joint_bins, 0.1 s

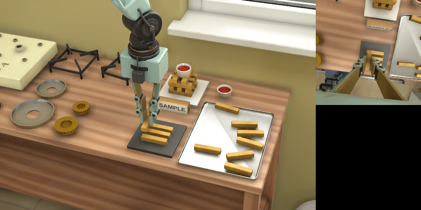R joints -53 40 114 1 26 -37, 445 558 86, -1 0 -100, 100 0 -1, 16. Torso joints 157. Base. Camera 960 -603 1131, -30 73 -62, 94 35 -4

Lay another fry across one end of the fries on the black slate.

128 130 128 128 126 128 22 128 128 128 128
